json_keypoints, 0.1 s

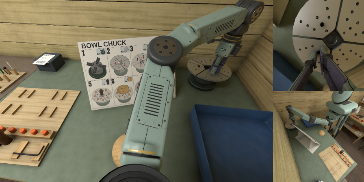R 723 -399 976, 0 0 -100, 67 -74 0, 8. Base. Head -2 45. Camera 237 -3 1331, 71 -2 -71, -3 -100 0
{"arm": {"points": [722.9, -399.0, 1095.6, 713.7, -388.8, 975.6, 732.4, -409.4, 975.6]}, "base": [0.0, 0.0, 0.000], "head": [-0.035, 0.785]}

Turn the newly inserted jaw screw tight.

{"arm": {"points": [722.0, -395.9, 1095.6, 720.0, -386.3, 975.6, 724.3, -405.8, 975.6]}, "head": [-0.037, 0.786]}
